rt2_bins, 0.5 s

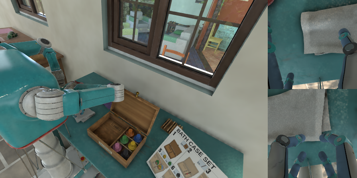R 230 -60 71, 0 1 -100, -84 -54 0, 42, tips 0 -28 123, 28 0 123, 0 28 124, -27 0 123. L 263 142 68, 0 0 -100, 55 -84 0, 126, tips 0 71 123, 93 0 111, 0 -71 124, -93 0 111. Base. Camera -80 -699 811, 67 42 -61, 59 -80 10

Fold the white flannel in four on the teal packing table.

0 128 128 128 128 128 128 83 128 105 131 159 128 130 128 151 130 93 128 128 128 128 128 128 128 128 0 128 128 128 128 128 128 128 128 128 128 128 128 128 128 128
